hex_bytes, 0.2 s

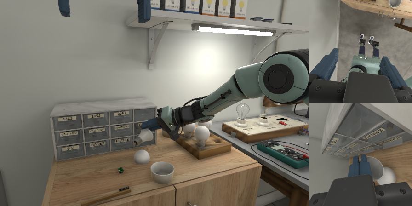R -29 260 660, -85 39 35, 51 76 40, 5. L -65 -61 272, 0 100 0, 93 0 36, 94. Camera 380, 0 25 97, 100 -1 0

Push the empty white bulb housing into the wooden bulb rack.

89D7C57057D07FA75BF37800800800800800800000
